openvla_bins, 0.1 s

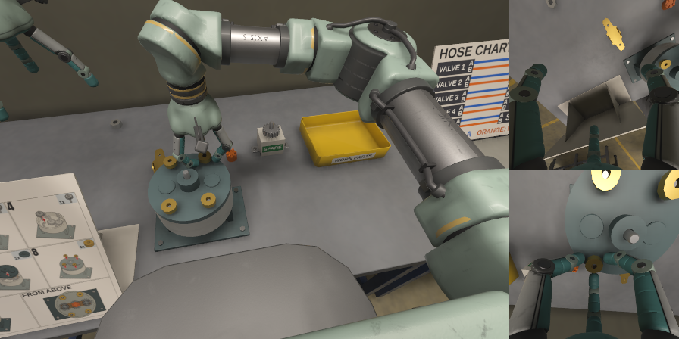R -107 -32 526, 0 61 79, -97 -18 14, 34, tips 0 -25 146, 21 13 146, -22 12 147. L -378 -151 443, 0 61 79, 98 -15 11, 142, tips 0 82 147, 71 -41 147, -71 -41 147. Camera 566, 0 -61 -79

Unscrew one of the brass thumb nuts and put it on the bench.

128 128 128 128 128 128 61 128 128 128 128 128 128 128 128 128 128 128 128 128 128 128 255 128 128 128 128 128 128 128 128 128
